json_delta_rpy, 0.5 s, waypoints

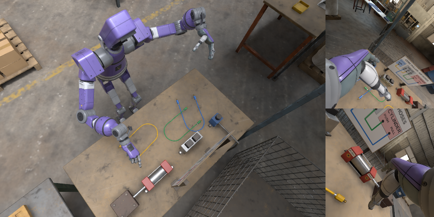R 631 -317 166, 33 -34 -88, 94 15 29, 72, tips 15 -12 123, 15 105 124, 6 44 75, -10 40 66. L 466 351 514, 43 -78 -45, -73 -60 33, 96, tips 15 12 123, 21 -106 124, 4 -106 125, -13 -107 122. Base. Camera 834 -360 1404, -26 31 -92, 66 75 6

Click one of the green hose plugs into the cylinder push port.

{"right": {"position": {"x": -11.6, "y": 0.8, "z": -78.0}, "rotation": {"roll": -0.3, "pitch": 12.7, "yaw": -0.8}, "grip": 0.48, "thumb": {"thumb_x": -0.1, "thumb_y": 15.1, "thumb_z": 1.7}, "index": {"index_x": 0.0, "index_y": -22.9, "index_z": 2.2}, "middle": {"middle_x": 0.0, "middle_y": 0.0, "middle_z": -0.1}, "ring": {"ring_x": 0.0, "ring_y": 0.0, "ring_z": -0.1}}, "left": {"position": {"x": -0.2, "y": -0.1, "z": -0.2}}}
